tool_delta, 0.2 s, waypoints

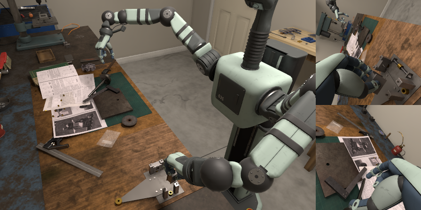R -251 472 1005, 20 97 -10, -58 3 -82, 33, tips 13 8 104, 13 71 105, 5 36 62, -8 34 55. L 47 542 378, -26 96 7, 44 18 -88, 8, tips 16 -33 104, 18 -56 105, 2 -53 102, -9 -33 55. Base. Camera 1544, 0 60 80, 100 0 0

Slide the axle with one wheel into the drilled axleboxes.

R453480510499481488501i500501500m500500500r500500498 L502503511500500500492t502474487i500515495m501512494r500500500 B500500500
